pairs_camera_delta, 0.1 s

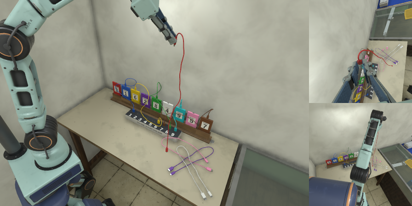R 60 -238 646, 56 47 68, -5 84 -54, 15. Base. Camera 865, 3 -78 -62

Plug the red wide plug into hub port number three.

position x=-8 y=-17 z=-18 rotation rx=-2.6 ry=+0.0 rz=-3.4 grip=-15 | base forward=+0 left=+0 turn_left=+0.0
